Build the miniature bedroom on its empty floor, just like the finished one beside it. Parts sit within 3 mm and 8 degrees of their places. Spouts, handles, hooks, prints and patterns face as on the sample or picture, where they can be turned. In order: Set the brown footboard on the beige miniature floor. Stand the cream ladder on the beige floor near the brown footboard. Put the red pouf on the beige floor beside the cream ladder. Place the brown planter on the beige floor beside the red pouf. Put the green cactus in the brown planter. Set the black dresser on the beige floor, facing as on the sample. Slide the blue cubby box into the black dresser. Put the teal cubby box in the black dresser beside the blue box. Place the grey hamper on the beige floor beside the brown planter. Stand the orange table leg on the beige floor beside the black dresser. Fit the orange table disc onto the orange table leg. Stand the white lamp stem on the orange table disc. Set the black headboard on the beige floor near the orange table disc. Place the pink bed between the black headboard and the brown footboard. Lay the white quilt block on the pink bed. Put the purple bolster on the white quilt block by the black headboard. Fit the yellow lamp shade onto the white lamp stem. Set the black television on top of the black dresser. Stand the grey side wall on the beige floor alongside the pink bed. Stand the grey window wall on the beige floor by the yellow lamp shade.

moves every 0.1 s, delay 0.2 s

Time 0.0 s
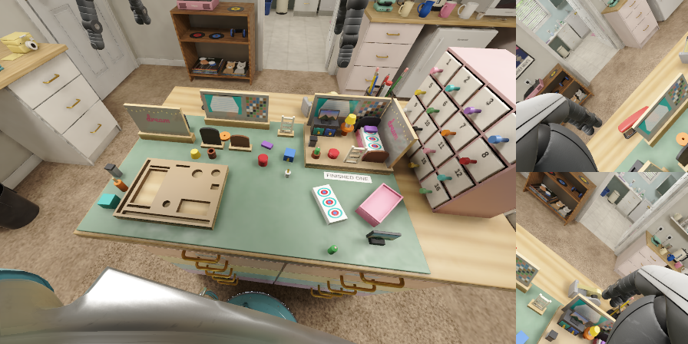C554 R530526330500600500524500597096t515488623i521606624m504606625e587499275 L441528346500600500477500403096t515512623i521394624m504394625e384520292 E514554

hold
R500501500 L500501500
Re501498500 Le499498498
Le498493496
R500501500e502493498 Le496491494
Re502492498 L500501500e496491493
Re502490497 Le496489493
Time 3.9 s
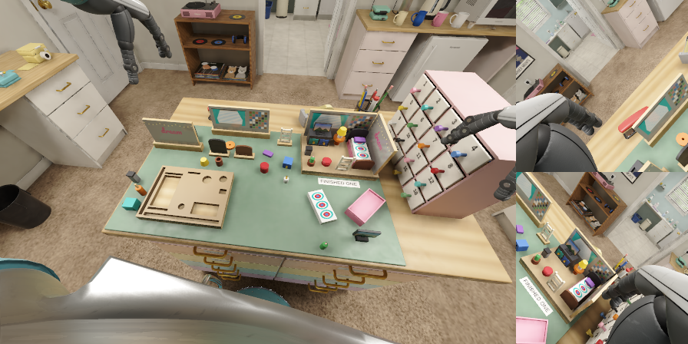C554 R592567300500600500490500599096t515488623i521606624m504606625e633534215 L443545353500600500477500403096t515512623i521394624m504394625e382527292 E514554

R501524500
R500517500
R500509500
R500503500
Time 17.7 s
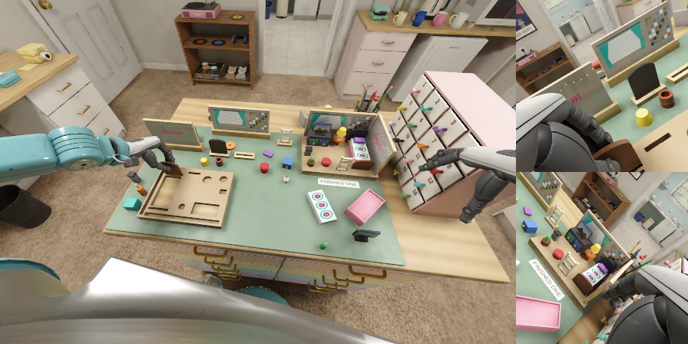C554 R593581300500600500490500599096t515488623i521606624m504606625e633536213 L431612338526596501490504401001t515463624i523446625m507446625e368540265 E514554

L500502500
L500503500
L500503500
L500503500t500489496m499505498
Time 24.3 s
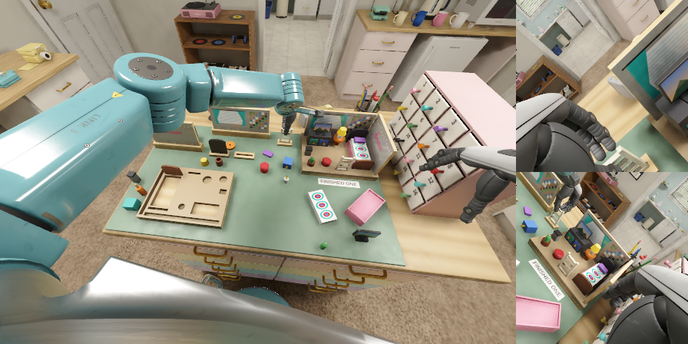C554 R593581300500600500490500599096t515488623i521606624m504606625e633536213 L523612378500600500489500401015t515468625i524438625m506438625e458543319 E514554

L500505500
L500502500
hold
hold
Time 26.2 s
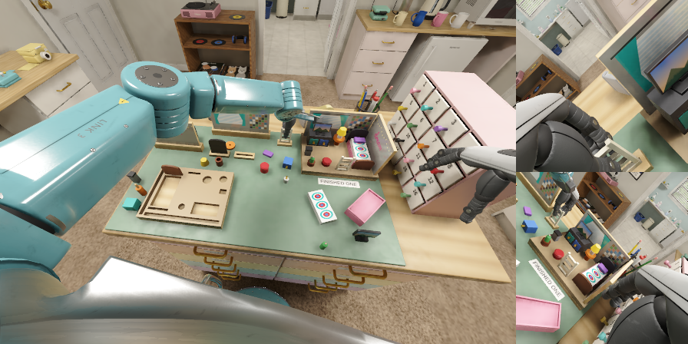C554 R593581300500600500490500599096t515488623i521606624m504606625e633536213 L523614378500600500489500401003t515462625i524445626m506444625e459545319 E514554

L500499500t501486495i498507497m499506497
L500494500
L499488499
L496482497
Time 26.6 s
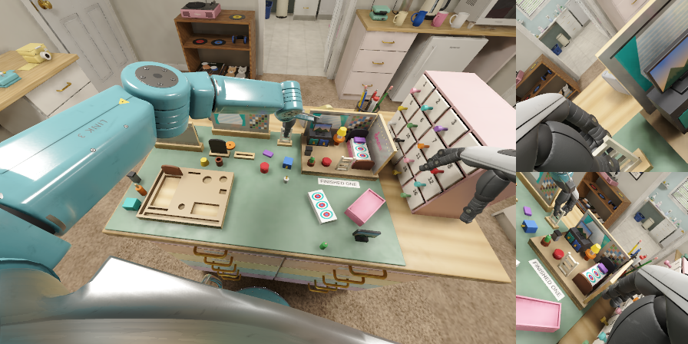C554 R593581300500600500490500599096t515488623i521606624m504606625e633536213 L523613378500600500489500401001t515460624i523444625m506443625e458544319 E514554

L490478495
L479479490e471480506
L468484484e460479505
L459489480500500500500
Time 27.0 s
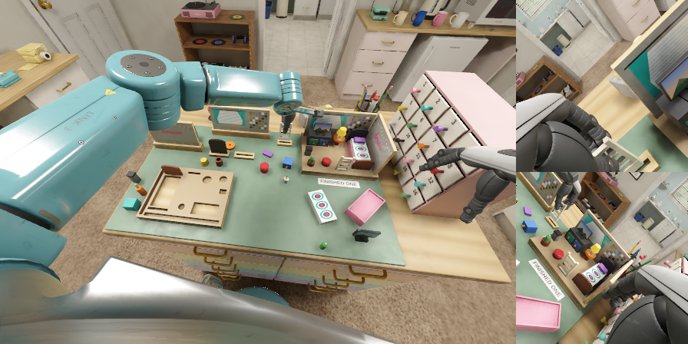C554 R593581300500600500490500599096t515488623i521606624m504606625e633536213 L518605375500600500489500401001t515460624i523444625m506443625e450538321 E514554

L453492477
L451495476
L451497476e448491491
L451499475e452494488
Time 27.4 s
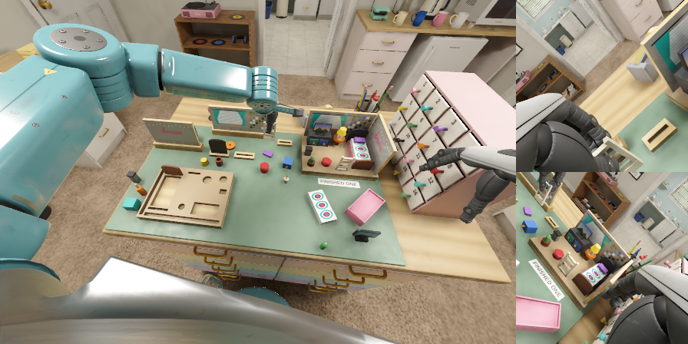C554 R593581300500600500490500599096t515488623i521606624m504606625e633536213 L502601367500600501489501401001t515460624i523444625m506443625e429532320 E514554

L451500475e451496484
L451501476e451498480
L451502476e452500476
L452502475e453502472
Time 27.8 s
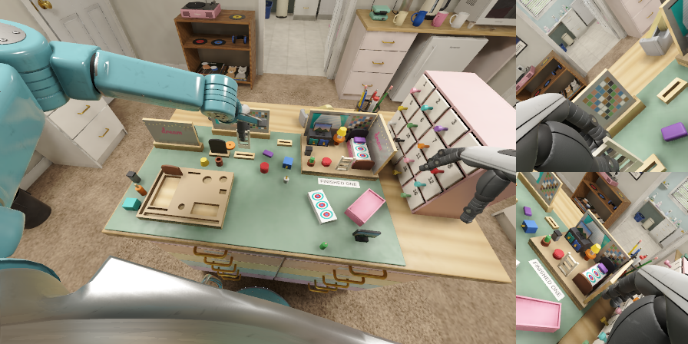C554 R593581300500600500490500599096t515488623i521606624m504606625e633536213 L482601356500600501489501401001t515460624i523444625m506443625e407530313 E514554

L453503476e454504468
L456504478e458505466
L460505480
L467507483
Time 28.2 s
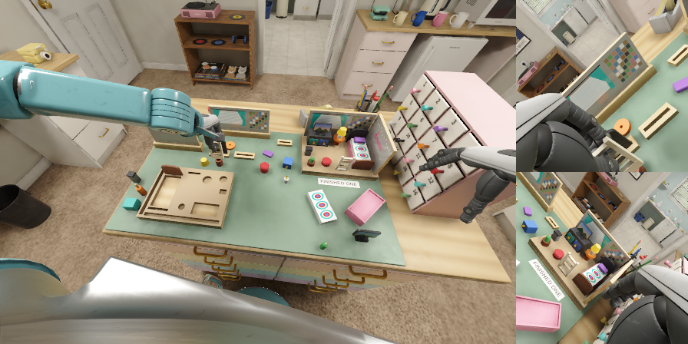C554 R593581300500600500490500599096t515488623i521606624m504606625e633536213 L461602346500600501489501401001t515460624i523444625m506443625e388532300 E514554

L475508488
L485510493
L492511496
L497507498
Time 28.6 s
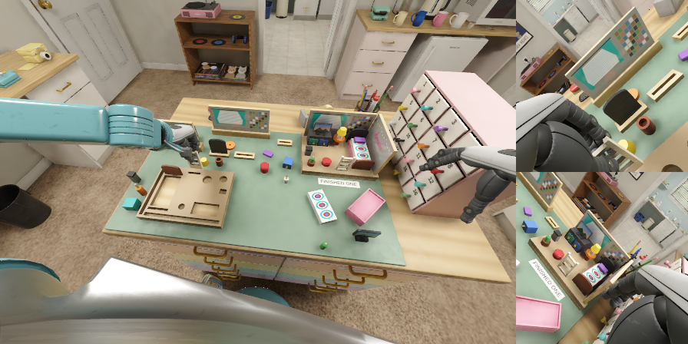C554 R593581300500600500490500599096t515488623i521606624m504606625e633536213 L448605339500600500489500401001t515460624i523444625m506443625e379535289 E514554

hold
hold
L501501500502499500500
L500502500503498500500
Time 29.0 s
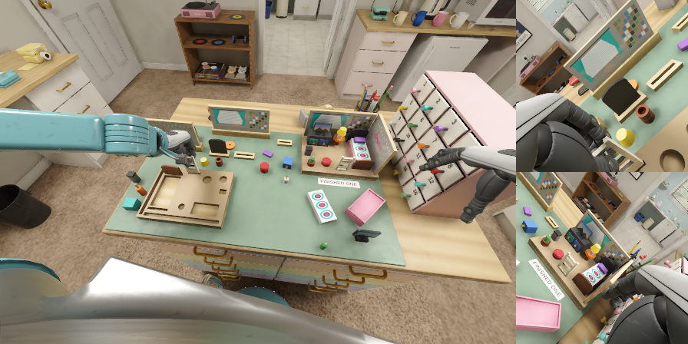C554 R593581300500600500490500599096t515488623i521606624m504606625e633536213 L447607338500600500489500401001t515460624i523444625m506443625e379536289 E514554

L500502499503498500500
L500501499503499501500
L500502499
L500502500
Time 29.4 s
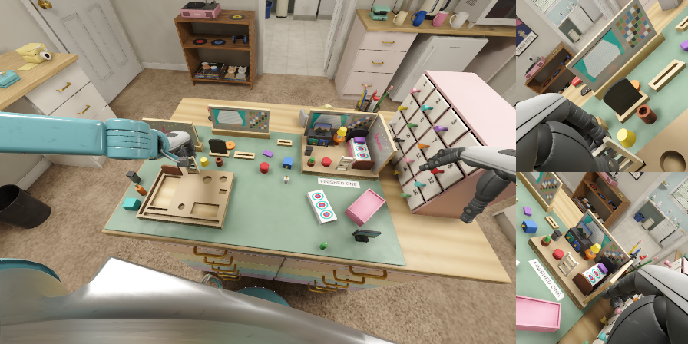C554 R593581300500600500490500599096t515488623i521606624m504606625e633536213 L447608338499600505491505401001t515460624i523444625m506443625e379537289 E514554

L500502500
L500502500
L500503500
L500503500
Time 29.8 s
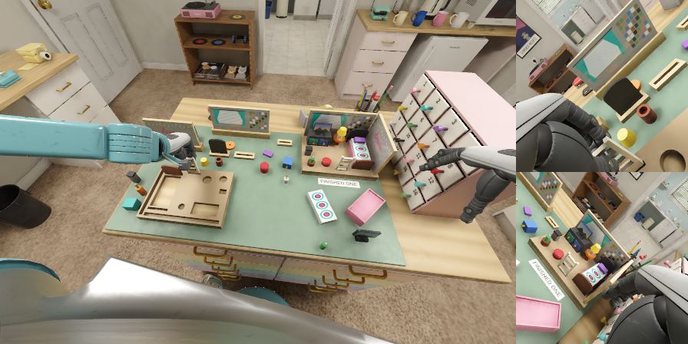C554 R593581300500600500490500599096t515488623i521606624m504606625e633536213 L447608338499600505491505401001t515460624i523444625m506443625e379537290 E514554

L500503500
L500503500
hold
hold
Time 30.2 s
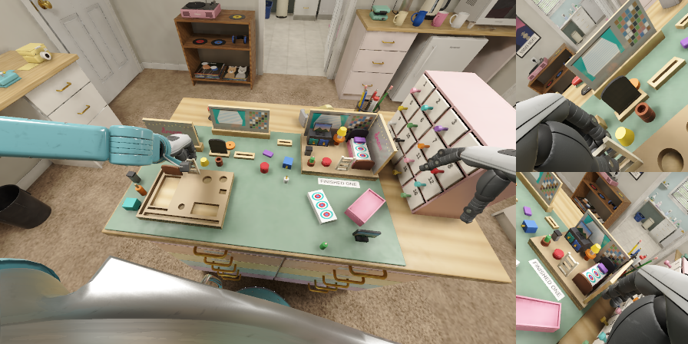C554 R593581300500600500490500599096t515488623i521606624m504606625e633536213 L447610338499600505491505401001t515460624i523444625m506443625e379537290 E514554

hold
L500502500
L500505500
L500506500
L500505500
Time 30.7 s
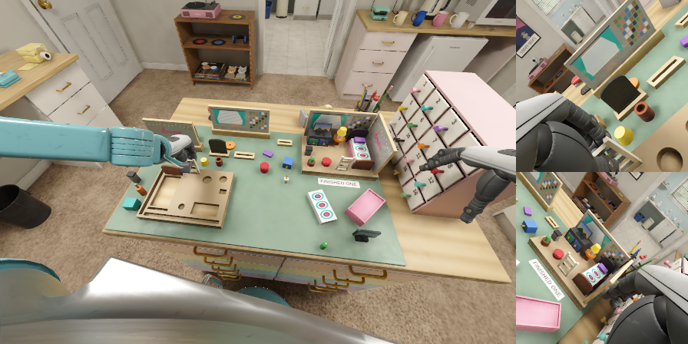C554 R593581300500600500490500599096t515488623i521606624m504606625e633536213 L447611338499600505491505401001t515460624i523444625m506443625e379538290 E514554

L500504500
L500503500
hold
L500501500
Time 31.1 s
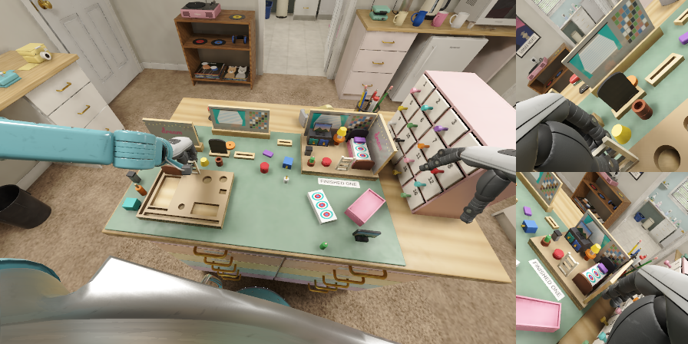C554 R593581300500600500490500599096t515488623i521606624m504606625e633536213 L447612339499600505491505401001t515460624i523444625m506443625e380538291 E514554

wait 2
Lt501490496i499505498m500505498
Lt500497499i500502499m500502499
Lt500501500i500499500m500499500
Lt500501500i500498500m500498500
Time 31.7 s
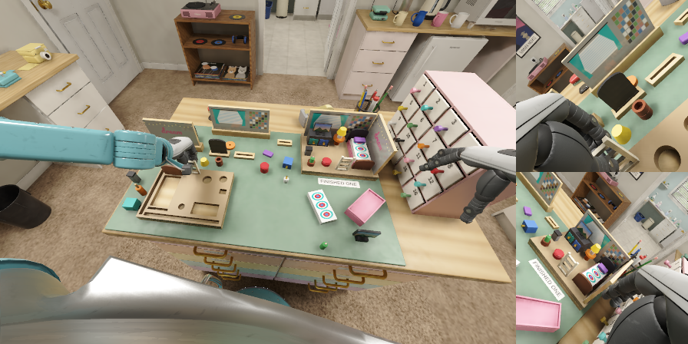C554 R593581300500600500490500599096t515488623i521606624m504606625e633536213 L447612339499600505491505401002t515460624i523444625m506443625e380538291 E514554

Lt500501500i500498500m500498500
Lt500502500i500497500m500497500
Lt500507500i500494500m500494500
Lt500513500i500489501m500489501
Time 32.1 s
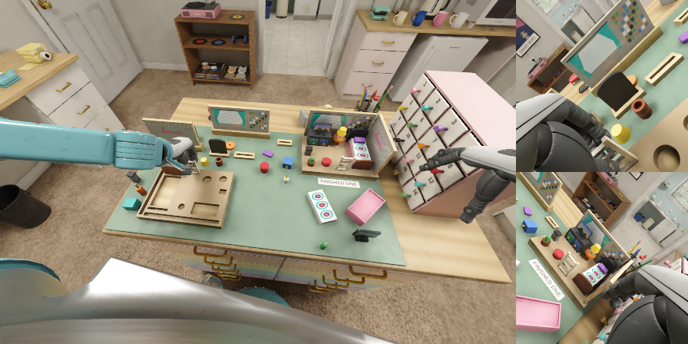C554 R593581300500600500490500599096t515488623i521606624m504606625e633536213 L447612338499600505491505401005t514462625i523442625m506441625e380538291 E514554

Lt501517500i500485501m500485501
Li500489500
Lm500495500
hold
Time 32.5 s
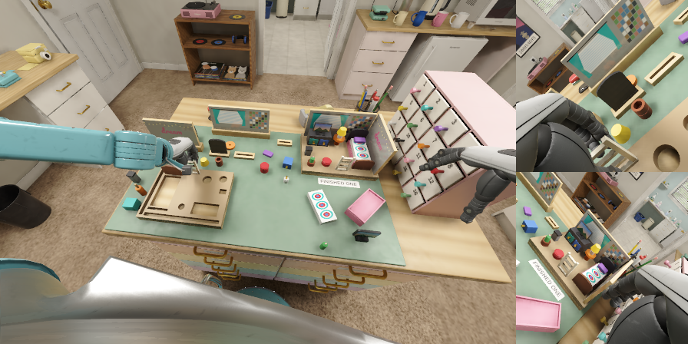C554 R593581300500600500490500599096t515488623i521606624m504606625e633536213 L447612338499600505491505401032t515476625i523429626m506428626e380538291 E514554

hold
hold
hold
hold
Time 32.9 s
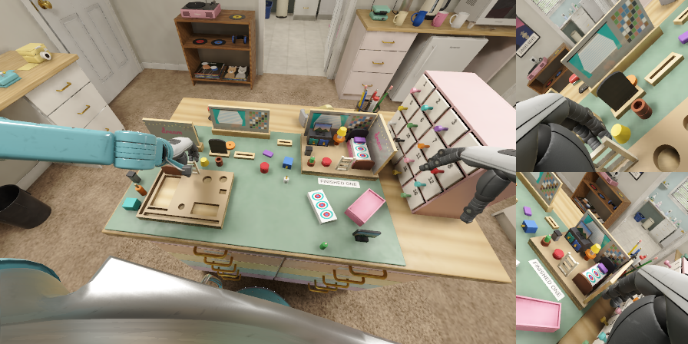C554 R593581300500600500490500599096t515488623i521606624m504606625e633536213 L447612338499600505491505401040t515480625i523425625m506426625e380538291 E514554

hold
hold
L500499500
L500493500
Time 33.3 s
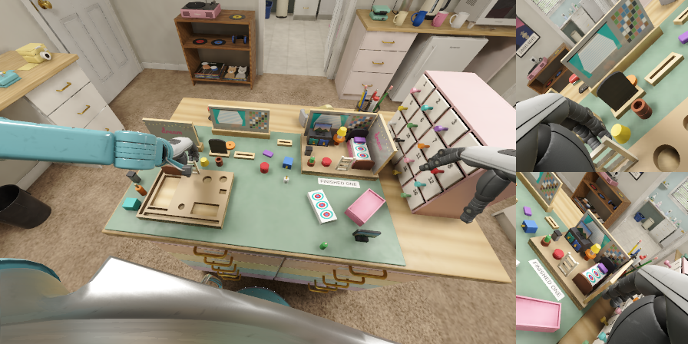C554 R593581300500600500490500599096t515488623i521606624m504606625e633536213 L447612338499600505491505401040t515481625i523425625m506426625e380538291 E514554

L500486500
L500478500
L501472500e496488495
L510474501500506500500
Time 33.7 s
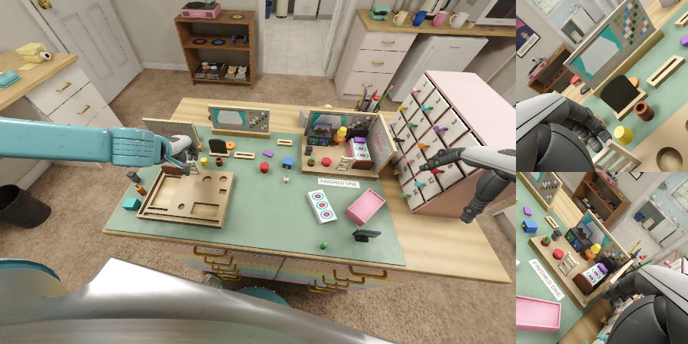C554 R593581300500600500490500599096t515488623i521606624m504606625e633536213 L447608338499600505491505401040t515481625i523425625m506426625e379537289 E514554

L521480503499513500500
L528487505499517500500
L531493505499519500500
L533496504499520499500
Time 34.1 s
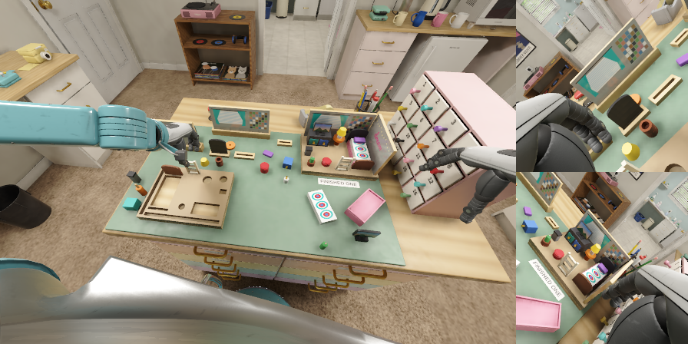C554 R593581300500600500490500599096t515488623i521606624m504606625e633536213 L455598340500600504475504403040t515481625i523425625m506426625e381533291 E514554

L533497504499520499500
L532499504499519500500
L532499504500519500500e519490518
L532500505500520500500e521491518
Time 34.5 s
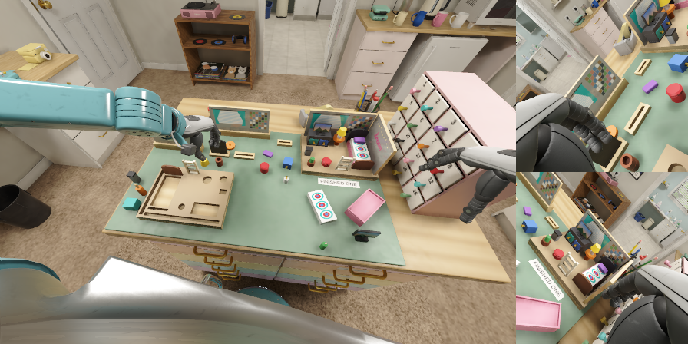C554 R593581300500600500490500599096t515488623i521606624m504606625e633536213 L467597341501600503451503413040t515481625i523425625m506426625e387530299 E514554

L532500505499520500500e521493517
L532502504499519500500e523493517
L532503504500519500500
L533506504500519500500
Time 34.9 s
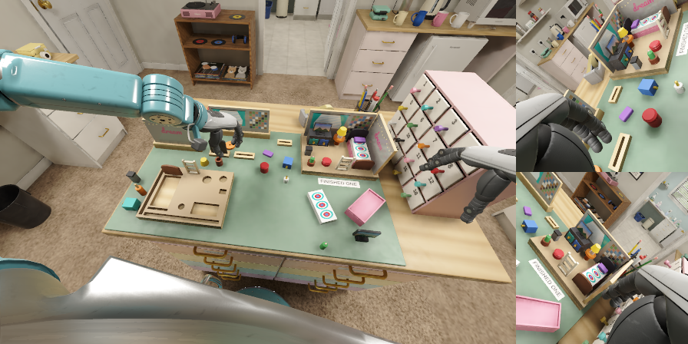C554 R593581300500600500490500599096t515488623i521606624m504606625e633536213 L481597343501600501428501431040t515481625i523425625m506426625e397527307 E514554

L532509504499519500500
L531515504499519500500
L528520504500518500500
L522525503500514500500
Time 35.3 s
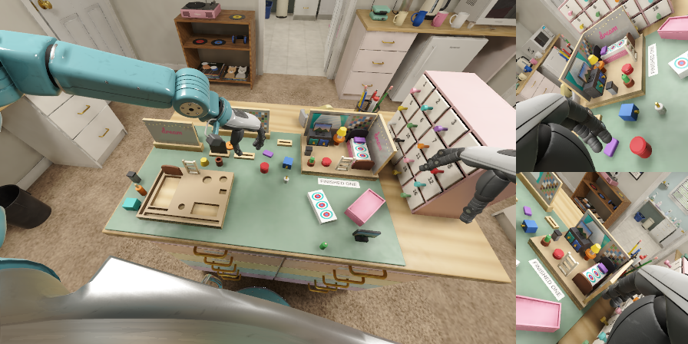C554 R593581300500600500490500599096t515488623i521606624m504606625e633536213 L496601345500600499410500457040t515481625i523425625m506426625e410527314 E514554

L515527502500509500500
L508524501501505500500e513513505
L503519501
L501510500
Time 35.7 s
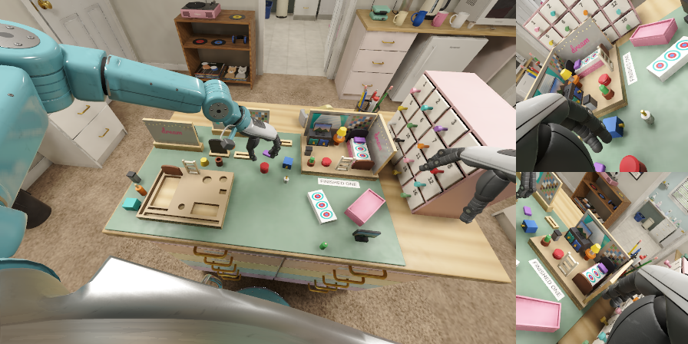C554 R593581300500600500490500599096t515488623i521606624m504606625e633536213 L504612346500600499404500471040t515481625i523425625m506426625e419533318 E514554

L500504500500500500500
hold
hold
L500504500
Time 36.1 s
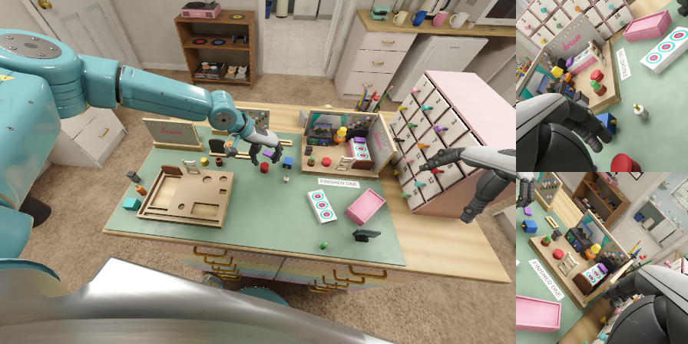C554 R593581300500600500490500599096t515488623i521606624m504606625e633536213 L504615346500600500404500471040t515481625i523425625m506426625e420535319 E514554

L500508499
L500510499
L500509500
L500508500
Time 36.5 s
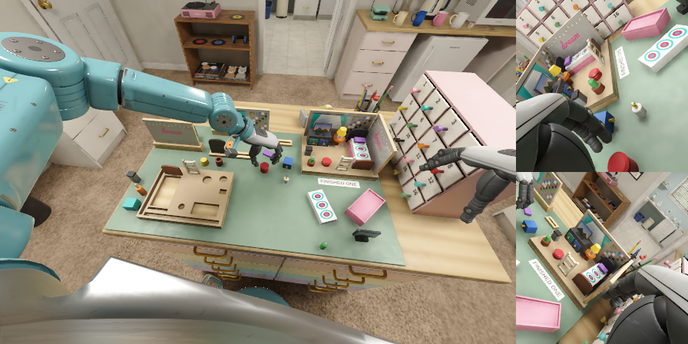C554 R593581300500600500490500599096t515488623i521606624m504606625e633536213 L504617346500600500404500471040t515481625i523425625m506426625e420536319 E514554

L500506500
hold
hold
hold
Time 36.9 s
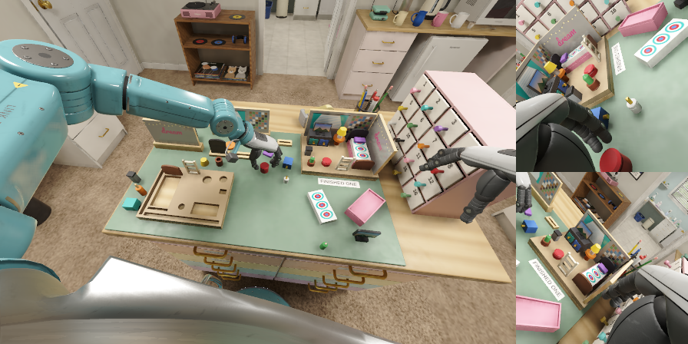C554 R593581300500600500490500599096t515488623i521606624m504606625e633536213 L504620346500600500404500471040t515481625i523425625m506426625e421538319 E514554

Lt500494500i500504500m500505500
hold
Lt500494500i500504500m500505500
Lt500495500i500504500m500505500
Lt500495500i500504500m500505500
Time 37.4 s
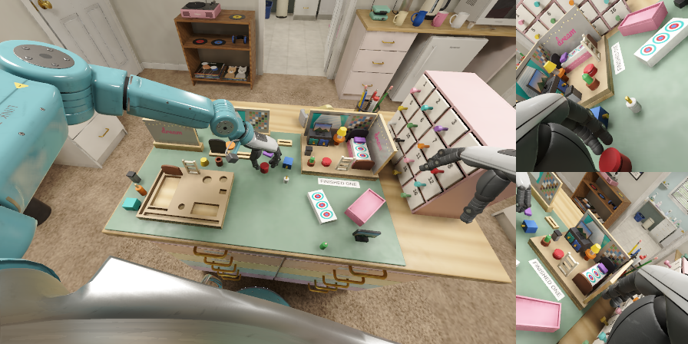C554 R593581300500600500490500599096t515488623i521606624m504606625e633536213 L504620346500600500404500471030t515475625i523429625m506430625e421538319 E514554

Lt500495500i500504500m500505500
Lt500500499i500504500m500500499
Li500505500
Lt500494499i500501500m500504499
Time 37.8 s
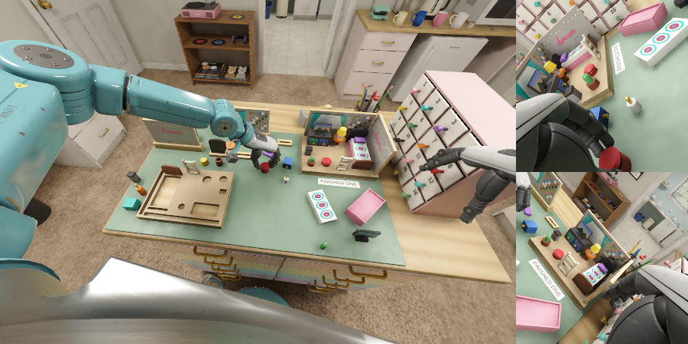C554 R593581300500600500490500599096t515488623i521606624m504606625e633536213 L504620346500600500404500471025t515474625i524433625m506433626e421538319 E514554

Lt501488498i500502499m500506499
Lt501489498i500501499m500505499
L500501500t501489498i499503499
L500498500i499504499m500506498
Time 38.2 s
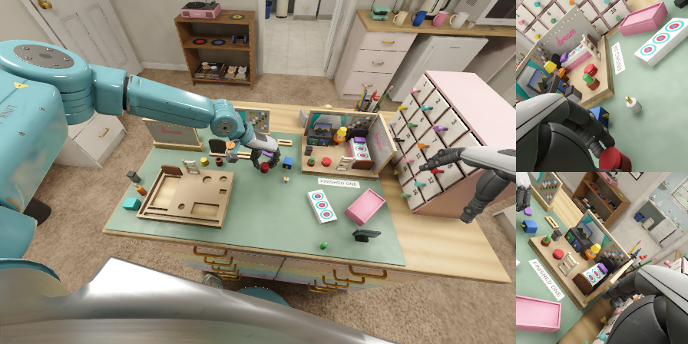C554 R593581300500600500490500599096t515488623i521606624m504606625e633536213 L504620346500600500404500471023t516472625i524433625m506434626e421538319 E514554

L500493500
L497486499t500490497
L493481498500499500500
L485480495t500489497e483483494
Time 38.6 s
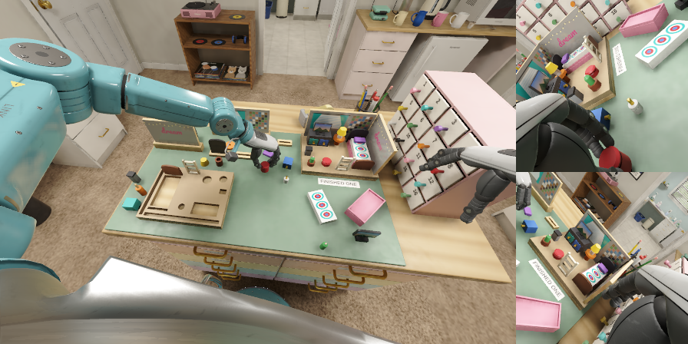C554 R593581300500600500490500599096t515488623i521606624m504606625e633536213 L503616345500600500404500471023t516472625i524433625m506434626e419536318 E514554

L474482492500498500500m500507498
L463487489500497500500i500505499
L456492488500496500500
L452496487499496500500t500487497m500508497
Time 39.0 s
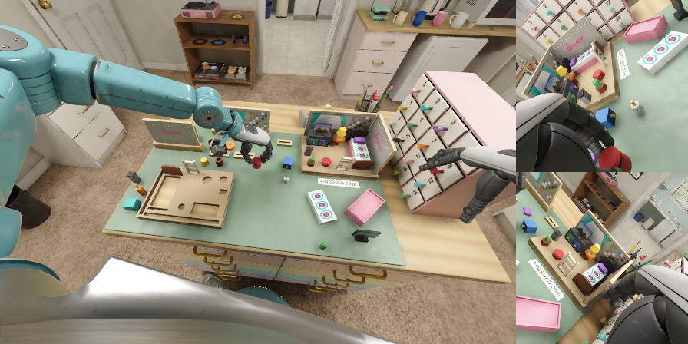C554 R593581300500600500490500599096t515488623i521606624m504606625e633536213 L493609343500600500405500468023t516472624i524433625m506434626e408531314 E514554

L452498486499496500500i499506499
L454501486499497500500
L458502487500497501500e463510467
L464504489500497501500t501486496i499505498e470510470
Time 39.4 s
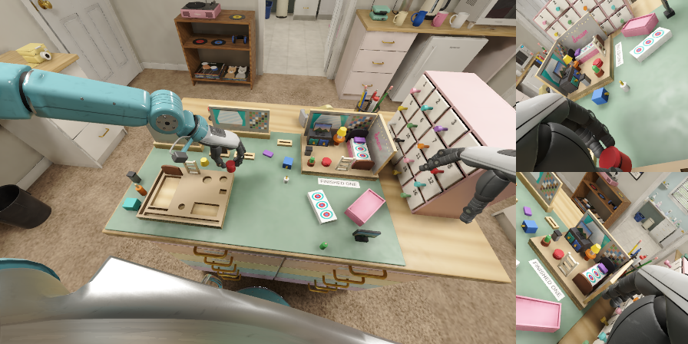C554 R593581300500600500490500599096t515488623i521606624m504606625e633536213 L470609336501600500407501462022t515472625i524434626m506434626e390532301 E514554

L470506492e480506477
L480508495500499500500
L489509497500499500500
L495508499
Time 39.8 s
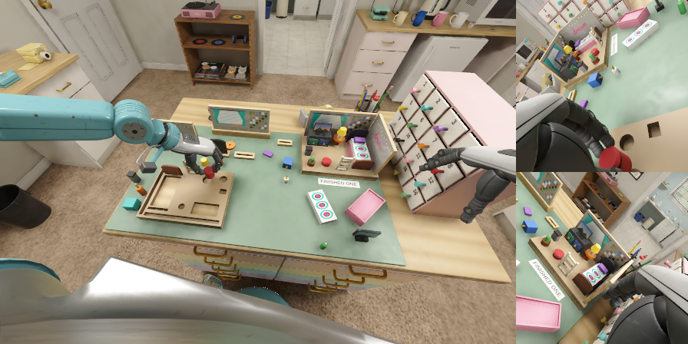C554 R593581300500600500490500599096t515488623i521606624m504606625e633536213 L460611333500600500408500460022t516472625i524434625m506434626e380535291 E514554

L499504500
hold
hold
L500500500
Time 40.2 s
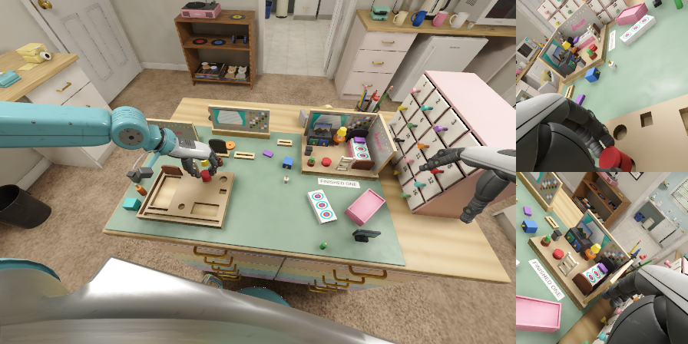C554 R593581300500600500490500599096t515488623i521606624m504606625e633536213 L459613332500600500408500460022t516472625i524434625m506434626e380536290 E514554

L500501500
L499502499502500500500
L498503499503500499500
L499503499e497505496
L500504500e499505499
L500504500e500504500
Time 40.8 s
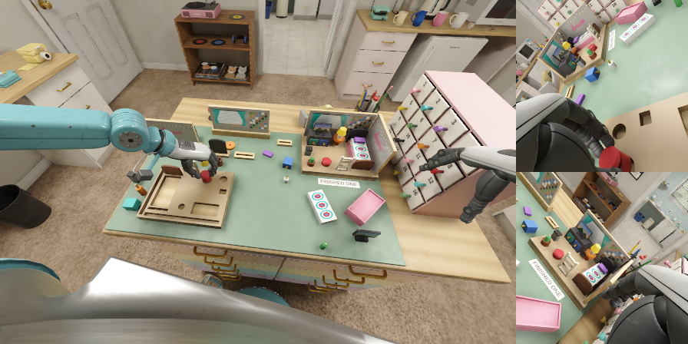C554 R593581300500600500490500599096t515488623i521606624m504606625e633536213 L458614332501600503408502460022t516472625i524434625m506434626e379537289 E514554

L500503500
L500502500
L500502500
Lt502487496m500509496
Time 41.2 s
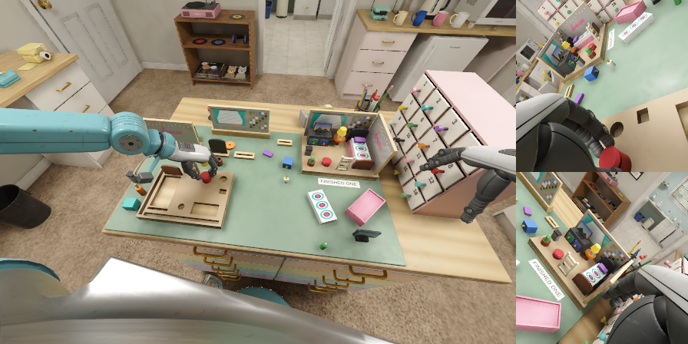C554 R593581300500600500490500599096t515488623i521606624m504606625e633536213 L458615332501600503408502460022t516472625i524434625m506434626e379537289 E514554

hold
hold
L500503500
L500505500
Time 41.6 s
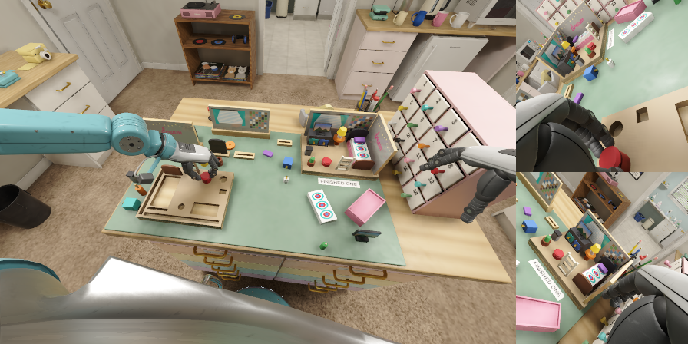C554 R593581300500600500490500599096t515488623i521606624m504606625e633536213 L458615332501600503408502460022t517472624i524434625m507435625e379538289 E514554

L500505500
L500504500
hold
hold
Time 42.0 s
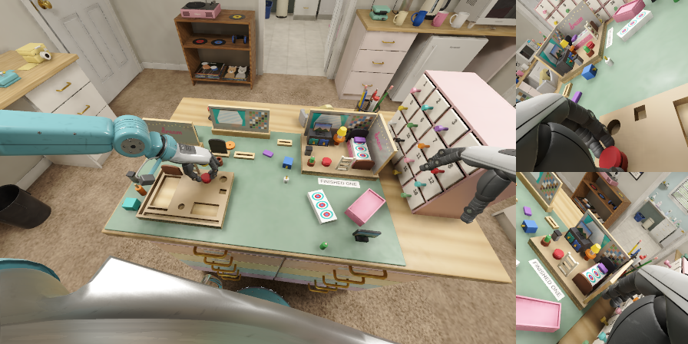C554 R593581300500600500490500599096t515488623i521606624m504606625e633536213 L458617332501600503408502460022t517472624i524434625m507435625e379538290 E514554

Lt500490498i499503500m499506498
Lt500497500i500501500m500502500
Lt500501500i500499500m500499500
Lt500501500
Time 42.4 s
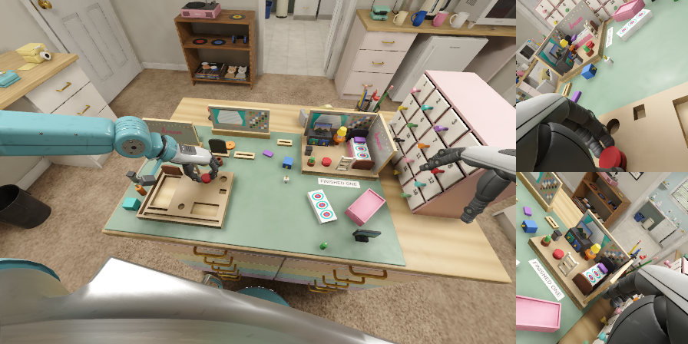C554 R593581300500600500490500599096t515488623i521606624m504606625e633536213 L458617332501600503408502460023t517473625i524434625m506435625e379538290 E514554

Lt500502500i500498500m500498500
Lt500502500i500497500m500498500
Lt500506500i500494500m500494500
Lt499506500i500494500m500493500
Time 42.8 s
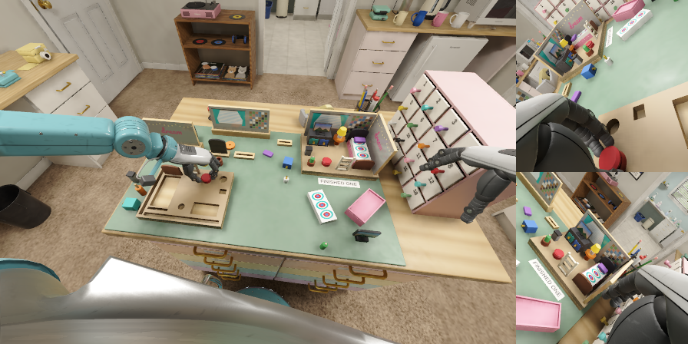C554 R593581300500600500490500599096t515488623i521606624m504606625e633536213 L458617332501600503408502460028t517475625i524431625m506432625e379538290 E514554

Li500496500
hold
hold
hold
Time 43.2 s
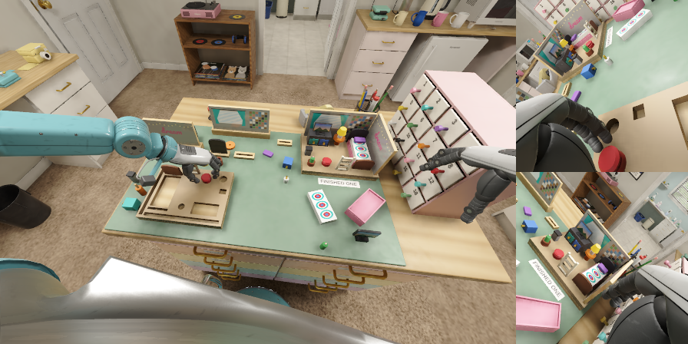C554 R593581300500600500490500599096t515488623i521606624m504606625e633536213 L458617332501600503408502460040t516480625i524426625m507425625e379538290 E514554

L500499500t499500500
L500494500
L501489500
L505485501500503500500
L511484501500506501500
L519486502500510500500
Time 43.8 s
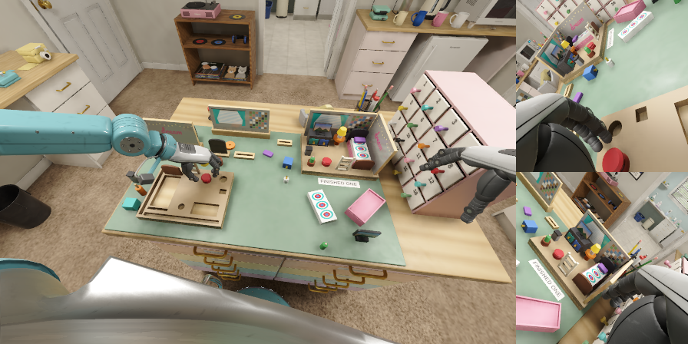C554 R593581300500600500490500599096t515488623i521606624m504606625e633536213 L459614332501600503408502460040t515481625i524426625m507425625e379537289 E514554

L525491504499513500500
L527496505499516501500
L526498506500517501500
L521498508500518500500
